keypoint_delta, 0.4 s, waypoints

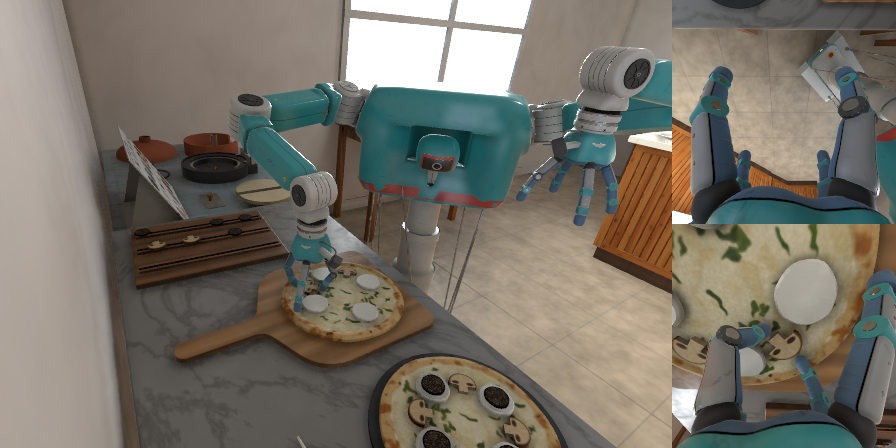R -26 480 646, 0 100 0, -98 0 19, 44, tips 0 -29 124, 94 0 110, 0 28 124, -94 0 110. L 421 237 597, 0 100 0, -97 0 23, 126, tips 0 73 123, 73 0 123, 0 -73 123, -73 0 123. Base. Camera 1375, 3 46 89, 100 -6 0

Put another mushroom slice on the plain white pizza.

R500491500495500502504500500t500501500i502500498m500500499r498500498 B500500500
